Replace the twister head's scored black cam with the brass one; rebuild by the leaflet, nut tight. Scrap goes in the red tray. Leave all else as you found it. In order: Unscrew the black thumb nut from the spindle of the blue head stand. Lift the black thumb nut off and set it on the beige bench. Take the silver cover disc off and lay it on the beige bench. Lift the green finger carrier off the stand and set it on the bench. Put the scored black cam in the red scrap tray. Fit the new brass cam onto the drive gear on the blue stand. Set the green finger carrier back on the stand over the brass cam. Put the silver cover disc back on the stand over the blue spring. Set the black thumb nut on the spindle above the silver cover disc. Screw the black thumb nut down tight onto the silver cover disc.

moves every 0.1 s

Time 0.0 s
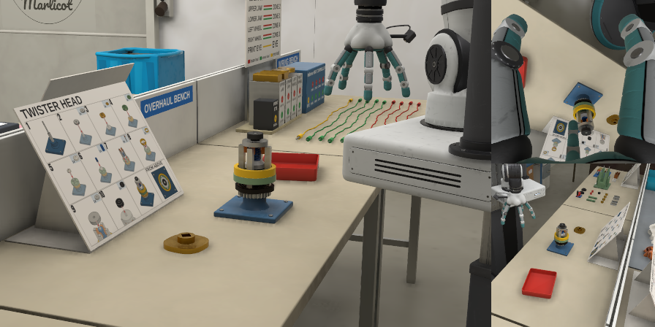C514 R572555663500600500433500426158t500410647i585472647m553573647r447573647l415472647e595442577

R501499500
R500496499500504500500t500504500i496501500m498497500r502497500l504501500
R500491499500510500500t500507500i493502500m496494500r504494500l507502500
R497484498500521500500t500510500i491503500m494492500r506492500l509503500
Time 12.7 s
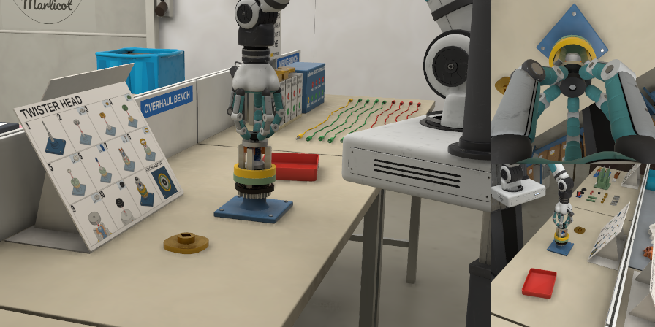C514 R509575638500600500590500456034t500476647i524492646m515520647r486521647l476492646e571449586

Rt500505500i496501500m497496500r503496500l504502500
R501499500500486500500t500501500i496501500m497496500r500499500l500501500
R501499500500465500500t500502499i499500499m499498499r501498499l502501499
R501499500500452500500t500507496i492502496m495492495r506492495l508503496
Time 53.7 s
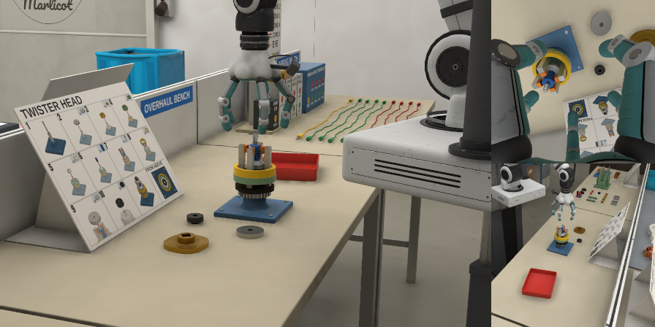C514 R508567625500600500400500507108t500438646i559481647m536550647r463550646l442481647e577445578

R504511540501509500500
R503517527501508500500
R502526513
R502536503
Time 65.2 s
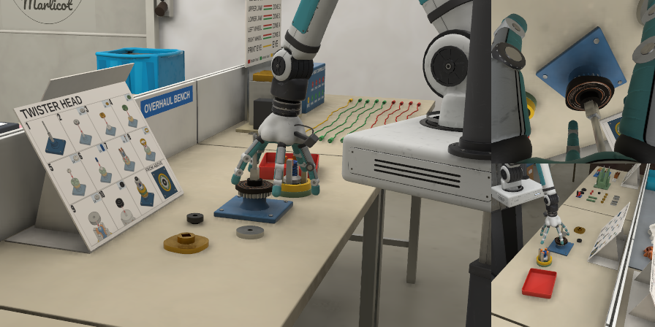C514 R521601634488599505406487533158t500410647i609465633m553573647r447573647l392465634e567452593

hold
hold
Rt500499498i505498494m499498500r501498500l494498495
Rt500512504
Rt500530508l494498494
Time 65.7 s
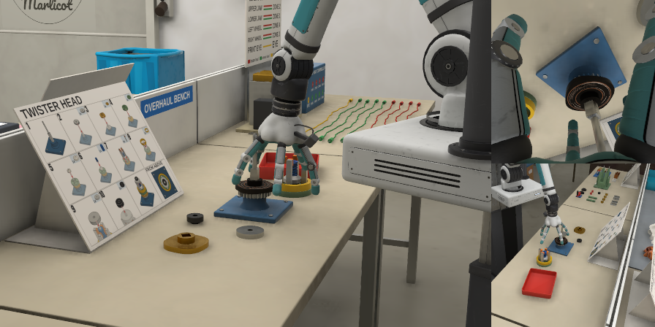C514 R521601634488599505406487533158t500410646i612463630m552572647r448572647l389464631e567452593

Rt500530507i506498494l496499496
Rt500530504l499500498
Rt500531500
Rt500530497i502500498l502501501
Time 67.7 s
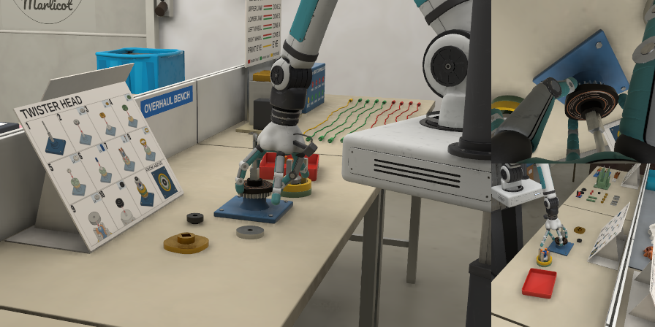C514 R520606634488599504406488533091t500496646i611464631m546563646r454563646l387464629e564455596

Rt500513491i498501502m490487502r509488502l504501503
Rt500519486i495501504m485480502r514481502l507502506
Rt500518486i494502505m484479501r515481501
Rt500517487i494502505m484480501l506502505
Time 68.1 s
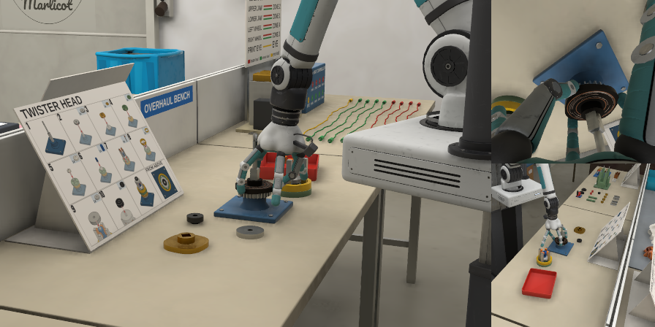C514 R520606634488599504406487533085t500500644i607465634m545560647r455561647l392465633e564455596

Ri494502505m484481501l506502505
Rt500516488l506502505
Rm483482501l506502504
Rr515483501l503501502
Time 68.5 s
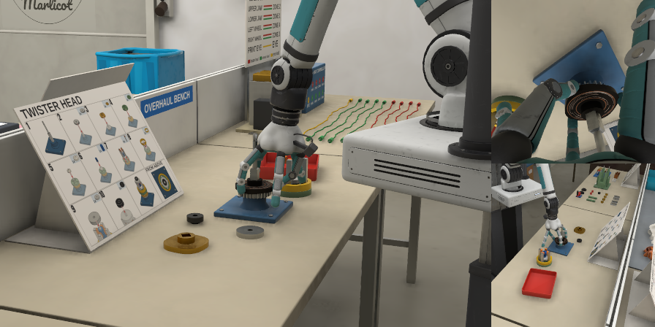C514 R520606634488599504406487533085t500500644i601467640m545560647r455560647l400468640e564455596

R501496500500500500500
R501491500l502501501
R501484500
R502477500
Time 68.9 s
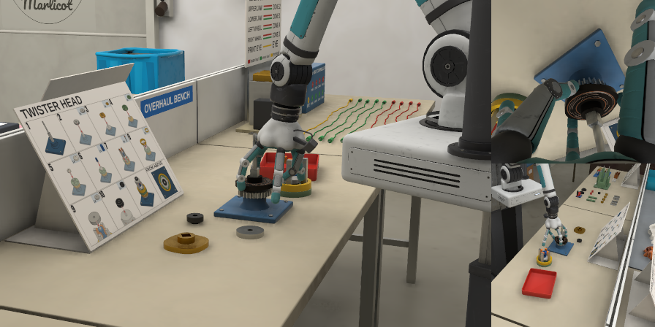C514 R520603634488599504406488533084t500500644i600467640m545560647r455560647l403469641e566454594

R502470500t500515489r516484501l504501502
R501464500500500501500
R501457500
R502453500m482483501l503501502
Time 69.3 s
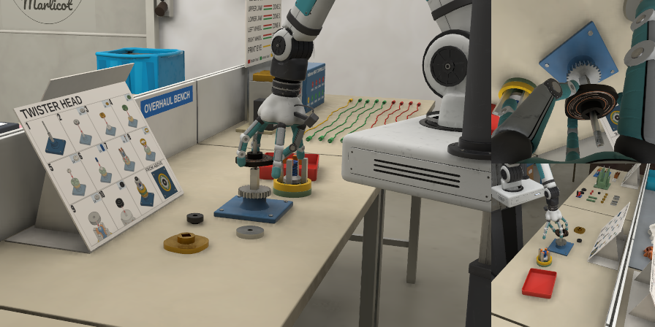C514 R520588634488599504406488533084t500500644i600468640m545560647r455560647l406470643e575447586

R501454500
R501458502
R503465509500503500500
R506472519500506500500t500514490r517485501l499500499
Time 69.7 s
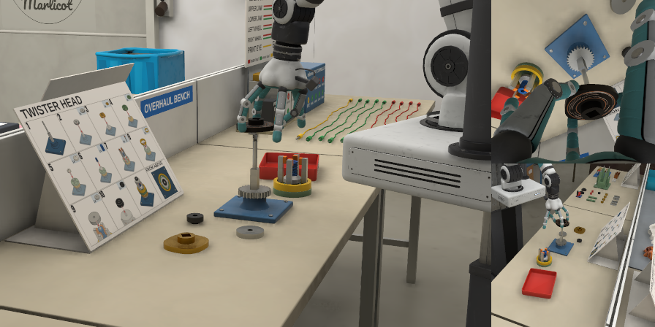C514 R521570635489599504407488534085t500500644i600468640m545560647r455560647l408470645e584443578

R509480533500508500500
R511484545500509500500
R513489550500509500500m482484501l502500500
R514492551500509500500
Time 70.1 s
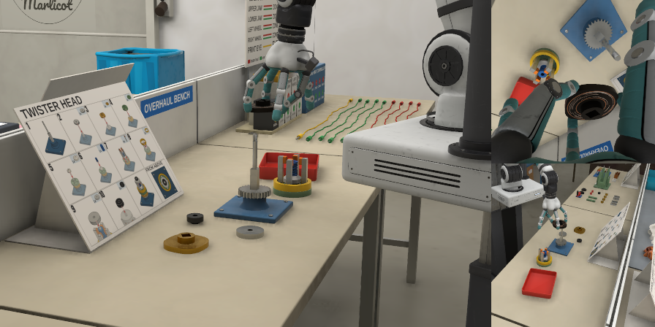C514 R525564653490599505412489546085t500500644i600468640m545560647r455560647l408470644e583445583

R514494551500508500500l503501501
R514496552501508500500
R514498552501508500500
R514500551501508500500t500513491r518486501
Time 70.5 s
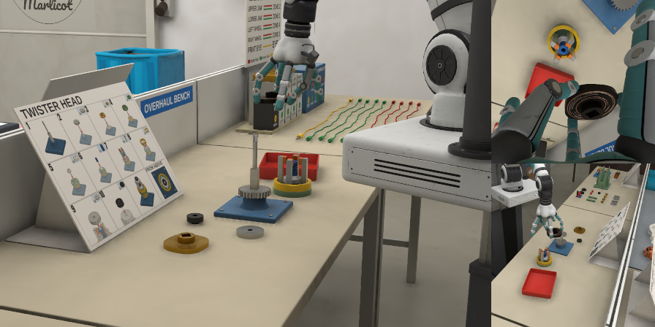C514 R530563676492600505418491557085t500500644i600468640m545560647r455560647l411471645e580450597

R514505550501509500500
R513510549500510499500
R512517546500510499500
R511524543501510500500
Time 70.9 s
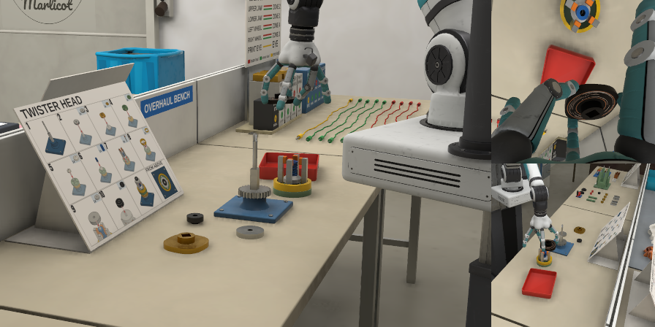C514 R535568698494600504427493568085t500499644i600468640m545560647r455560647l411471645e576460613

R510532537501511500500m481485500
R508538531501511500500
R506544523501510500500
R504546515501510500500
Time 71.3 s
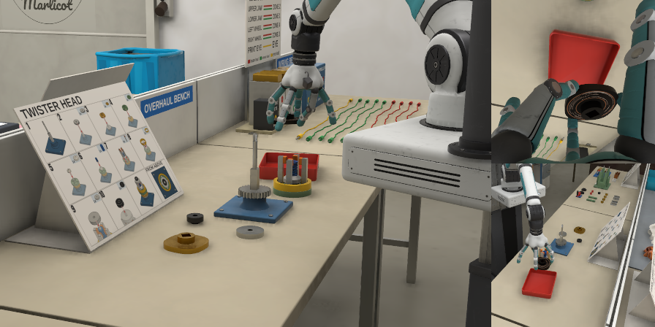C514 R538583712496600504438494578085t500499644i600468640m545560647r455560647l411471645e574474627

R503542508501508500500
R501535503501506501500
R500524500501504501500t500512492r519487501
R500514500502503500500
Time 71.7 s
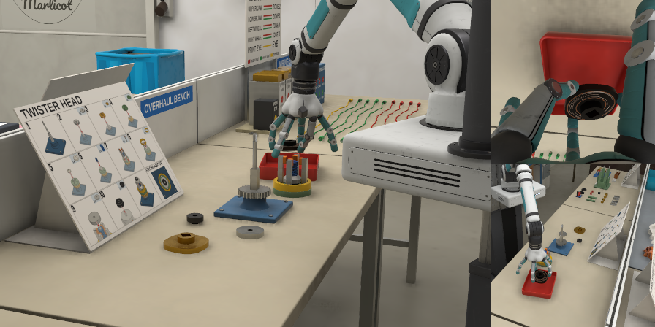C514 R539602715497600504447495585085t500499644i600468640m545560647r455560647l411471645e572483633

R500504499
hold
hold
R500498499501500501500
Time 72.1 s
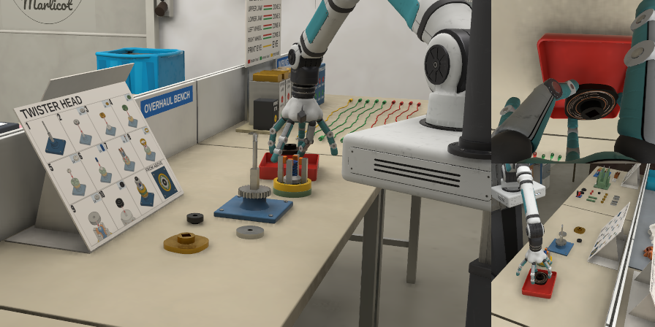C514 R539604716497600505449495586085t500499645i600468640m545560647r455560647l411471645e572484634

Rm481486501
R501498499
R501501499
R500505499501500501500
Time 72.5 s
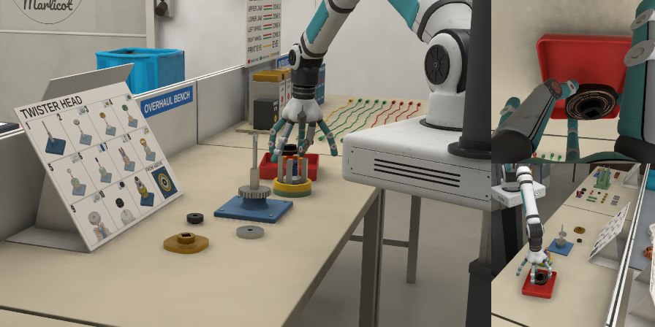C514 R539605716497600505449494586085t500499645i600468640m545560647r455560647l411471645e572484634

R500513499
R500518499
R500517499
R500512499
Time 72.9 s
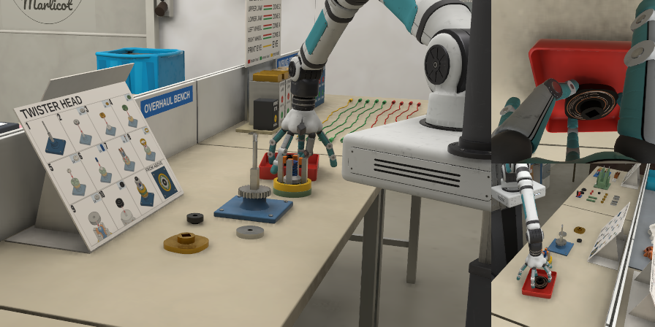C514 R539613716497600505449494586085t500499645i600468640m545560647r455560647l411471645e571489636

R501507499t500511492m480487500
R501505499
hold
hold
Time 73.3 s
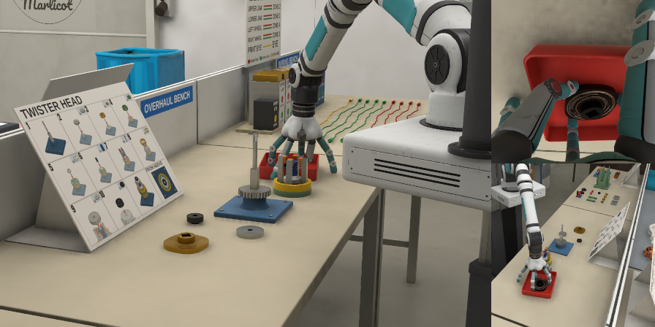C514 R539616716497600505449494586085t500499644i600468640m545560647r455560647l411471645e570491637

R500498499t500511493r519488500
hold
hold
hold
Rt500496501i504499497m500500502r500500502l490496494
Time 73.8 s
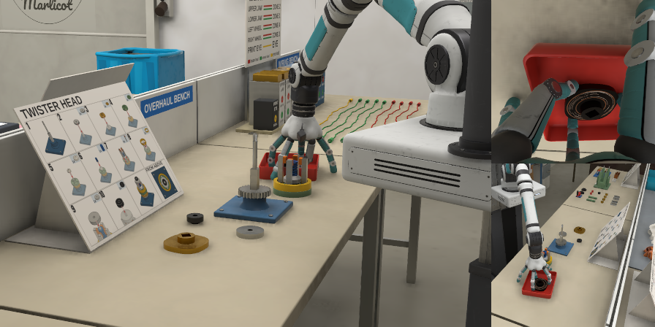C514 R539616716496600505449494586085t500499644i600468640m545560647r455560647l411471645e570491637

Rt500494500m498498502r502497502l488496493
Rt500493501i504498496m497496503r503496503l488496493
Rt500495500i504498496m497497503r504497503l489497493
Rt500501500i504499496m497499502r504499502l491497493
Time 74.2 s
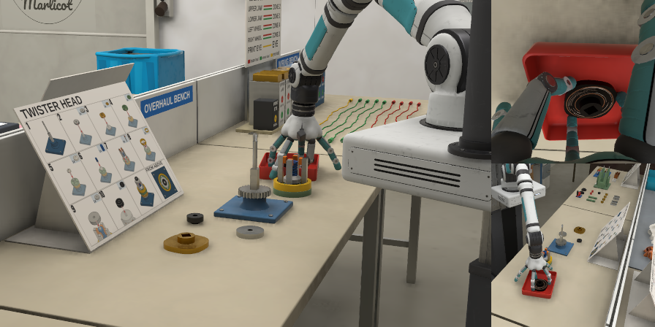C514 R539616716496600506449493586090t500492645i604466636m546560649r454560649l398467637e570490637

Rt500504500i504499496m499504501r502504501l493498494
Ri505498495m502509498r499509499l494498494
Rt500503500i505498495m505513496r497513496
R500501499m506506498r493507497
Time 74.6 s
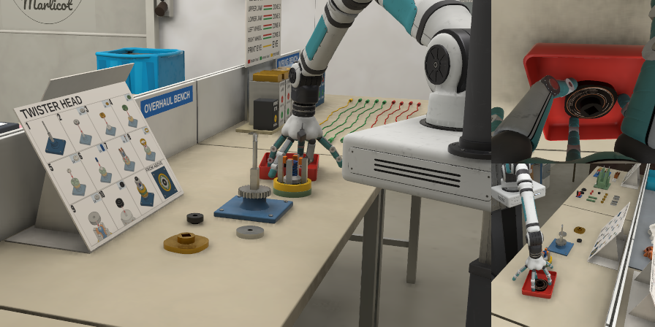C514 R539616716496600506449493586097t500496645i610464631m547568648r454568649l390464630e571490637

Rr494503498
Rm502499500
Rt500499500r499499500
R500499499t500498500
R500493499t500497500
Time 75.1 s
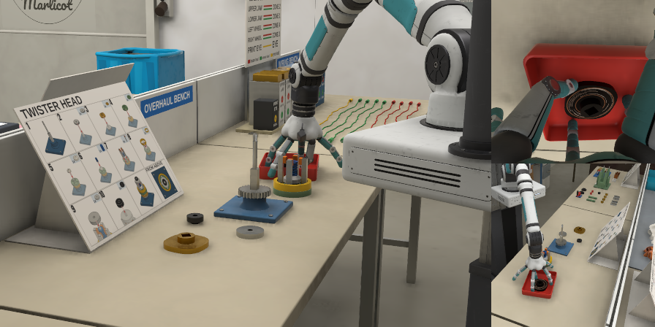C514 R539616715496600506449493586102t500497644i611464630m552570647r448570647l390464630e570490637

R501484499
R501470499500499500500t500497501m500501500r500501500
R500458498499497500500t500497502
R498449494499493500500t500497502
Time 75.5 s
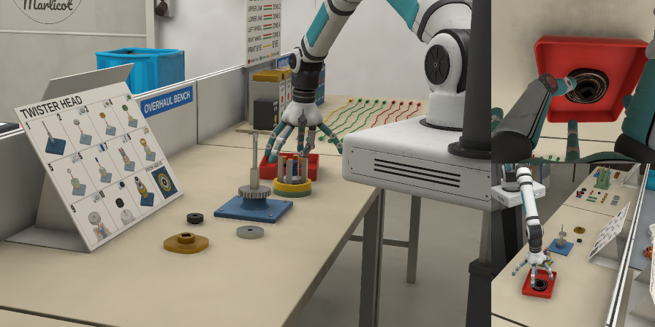C514 R539604715496600505447493584106t500493645i611464630m552571647r448571647l390464630e572483633

R497447489500490499500t500497501
R494448482500488499500
R490452475499487500500
R487458467499487500500
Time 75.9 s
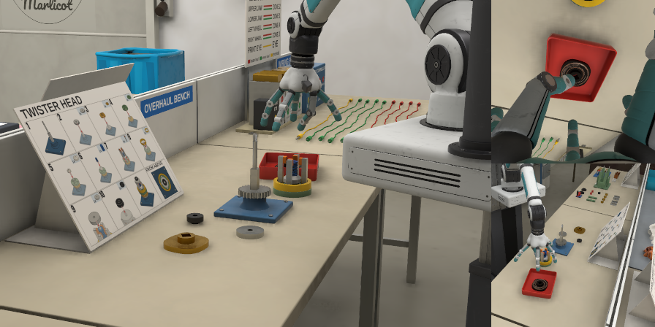C514 R537584709496600505435494576108t500490646i611464630m552571647r448571647l390464630e574470623

R484465460500487500500
R482473455500488500500
R481479452499488499500
R480485450499489499500
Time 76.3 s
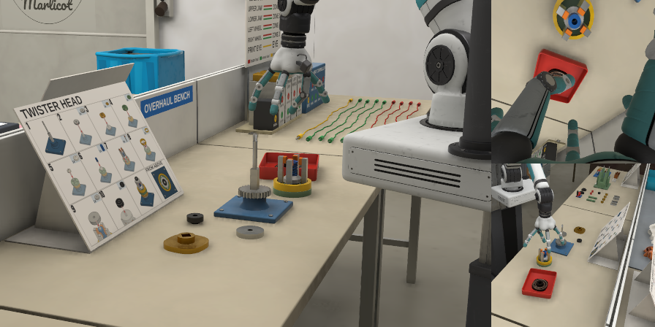C514 R529570689495600504420494560108t500490646i611464630m552571647r448571647l390464630e574457608

R480490449499489500500
R480495449499490500500
R480497449499490500500
R480499449499490500500
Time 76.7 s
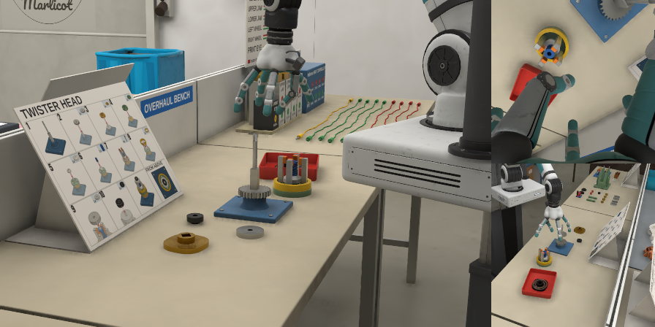C514 R520567666496600503412495546108t500490646i611464630m552571647r448571647l390464630e575451595

R480499449499491500500
R480499449499491500500
R480499449499491500500
R480499449499491500500
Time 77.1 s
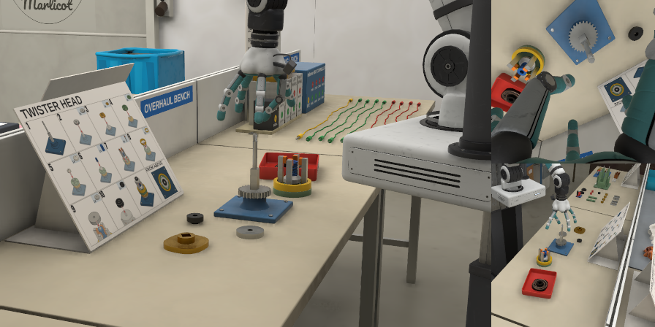C514 R512567646496600502406495535108t500490646i611464630m552571647r448571647l390464630e575447585

R480499449499490500500
R480501449500490501500
R480503449500490501500
R481506450499489500500
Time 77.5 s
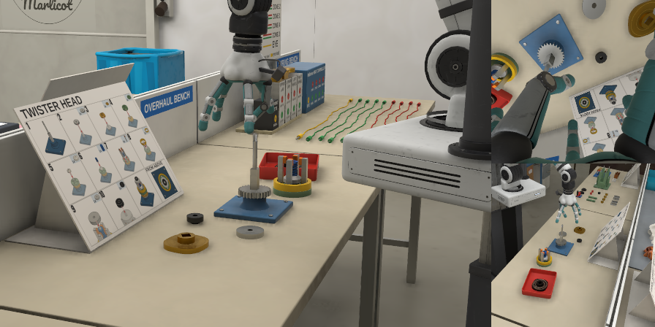C514 R503567624495600502402495521108t500490646i611464630m552571647r448571647l390464630e575445577

R481511451499489500500
R481517453499489500500
R483523455499488500500
R485531460499487500500
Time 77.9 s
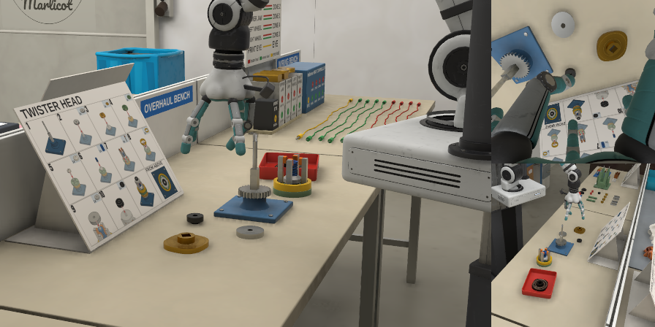C514 R493575600496600501400496501108t500490646i611464630m552571647r448571647l390464630e569447573

R486538465499487501500
R489544472499487501500
R492547479499487500500
R495548487500489500500
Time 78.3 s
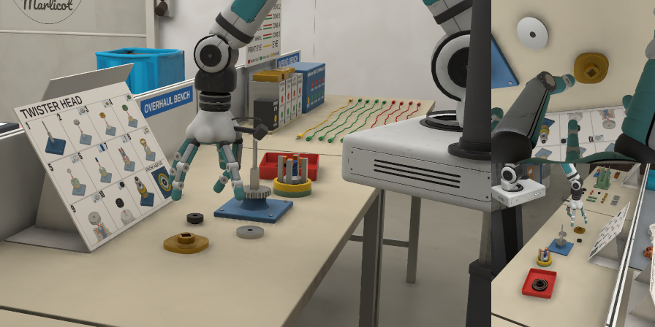C514 R488594586497600500402497481108t500490646i611464630m552571647r448571647l390464630e555453573

R498544493500491501500
R500532497499494501500
R501519499500497501500
R502508500500498501500
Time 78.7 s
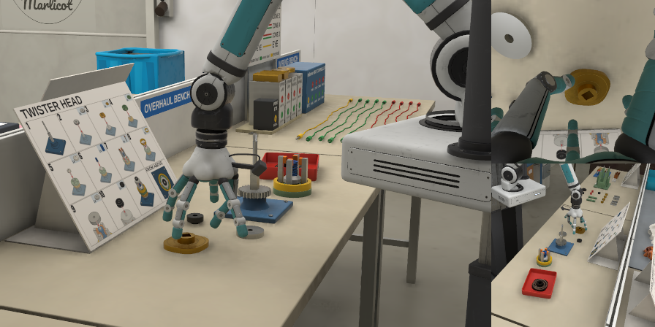C514 R487609584497600499404497472108t500490646i611464630m552571647r448571647l390464630e544461574

hold
hold
hold
R501504501t500501500i502500499r501499499l497499499
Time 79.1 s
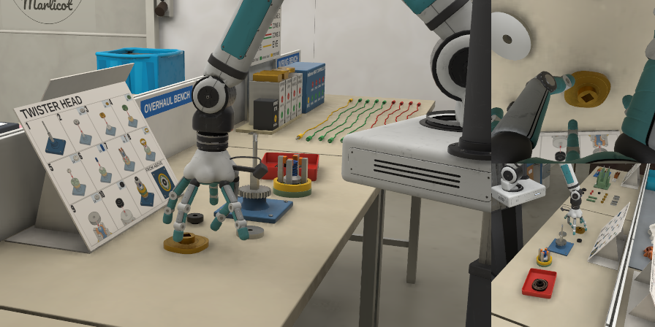C514 R487610584496600499404496471108t500490646i611464630m552571647r448571647l390464630e544461574

R501510501500501500500t500504500m498497499r503497499
R501513501i501500500
R501513500t500505500m498497499r503496500
R502512500t500503500m497496500r503495500
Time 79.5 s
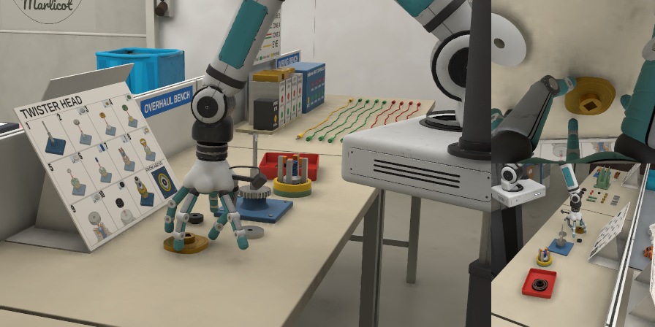C514 R487614585496600499404496472100t500494647i613463629m550568647r451568646l387464629e540464575

R501509500m497496500r503495500
R501505500500500500500m497496500r503496500
Rt500498501m497496500r504496500
Rm497496500r501499500
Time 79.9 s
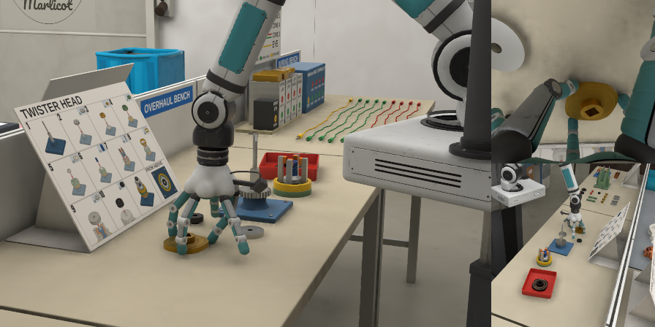C514 R488617585497600499404497472089t500498645i613464629m546563646r454563646l388464630e539466575

Rt500501499m497497501r503496501
Rt500510494i496501504m492490502r508489502l502500501
Rt500517488i494502505m487483502r514482502l505501504
Rt500518487i494502505m485481502r516480502l507502506
Ri494502505r516480501l506502504
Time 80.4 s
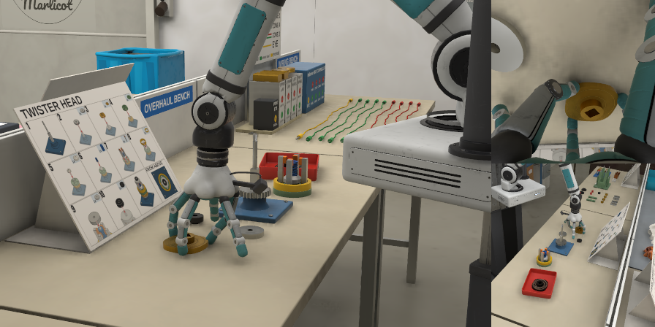C514 R488617585496600499404496472086t500501644i607465634m545561647r454561646l395466636e539466575

Ri494502505l504501503
Ri494502505l502501502
Rt500516488i494502504r517482501
Ri494502504
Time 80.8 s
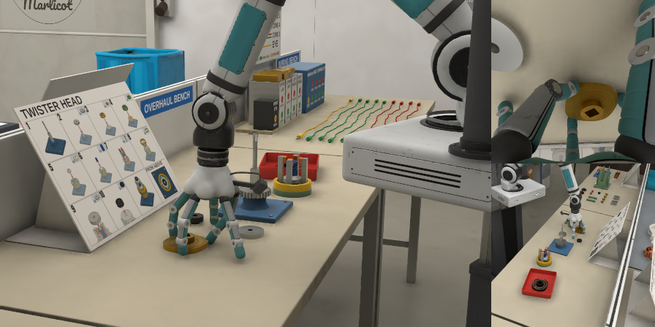C514 R488617585496600499404496472085t500501644i601467639m545560647r454560646l400467640e539466575

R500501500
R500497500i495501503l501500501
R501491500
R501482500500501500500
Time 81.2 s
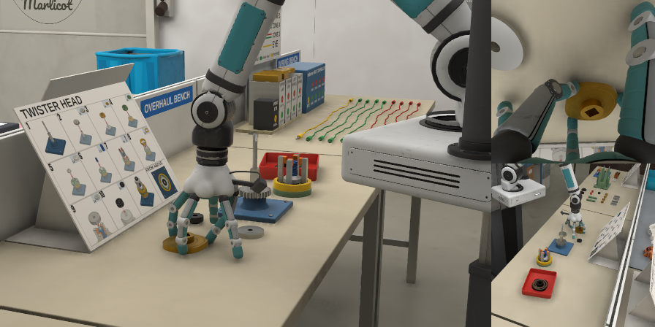C514 R487616585497600499404497472085t500501644i595469643m545560647r455560647l400467640e539465575

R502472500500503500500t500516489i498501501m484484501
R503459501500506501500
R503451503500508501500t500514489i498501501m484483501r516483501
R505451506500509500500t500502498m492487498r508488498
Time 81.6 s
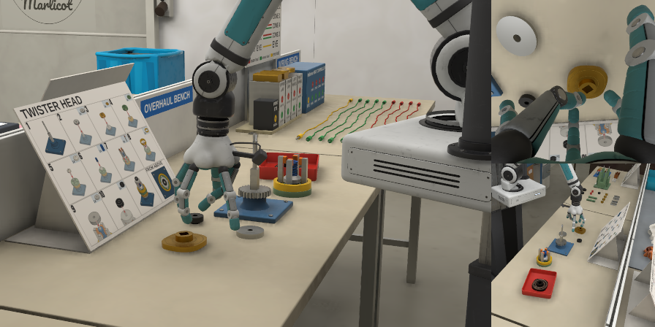C514 R488600585496600499402496480067t500516633i593470644m531545648r470544648l402468641e551456573

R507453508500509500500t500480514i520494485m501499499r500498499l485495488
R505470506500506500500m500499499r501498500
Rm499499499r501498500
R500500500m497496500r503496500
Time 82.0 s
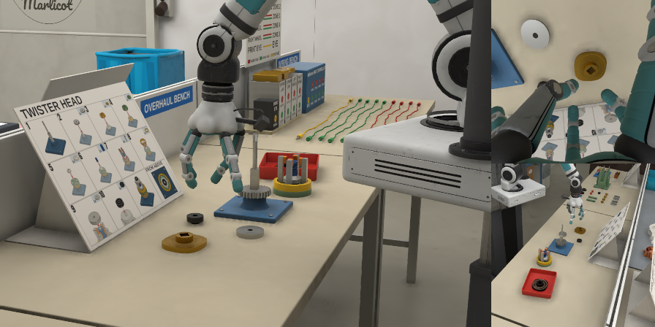C514 R489587587496600500401496489052t500497646i611464631m530541647r472539647l389464631e560450572

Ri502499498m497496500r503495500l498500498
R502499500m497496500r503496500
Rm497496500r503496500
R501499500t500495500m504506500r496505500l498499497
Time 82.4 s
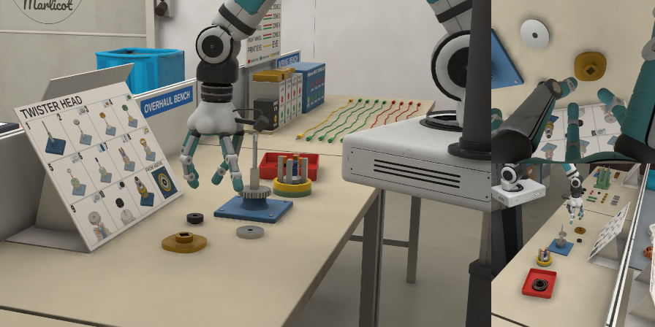C514 R489587587496600500401496488044t500496647i612464629m526536647r475534647l387464629e560450572

Rt500493500m508511501r492511501l499499498
Rt500495500l500500499
Rm508511500r492511501l501501501
Rm508511500r492511500
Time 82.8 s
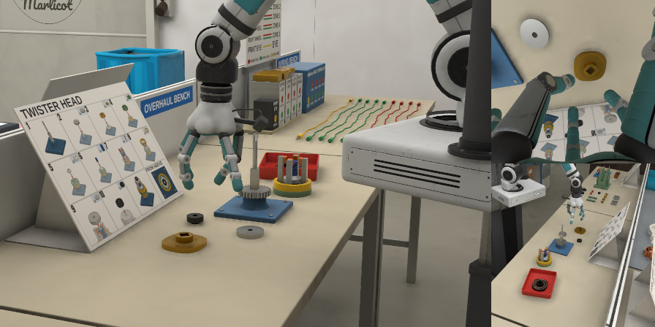C514 R489587587496600500401496488064t500490647i612464629m533546648r468544648l388464629e560450572

Rm507510500r492511500
Rm505507500r493510499
Rm504506500r495507500
Rm504505500r496506500
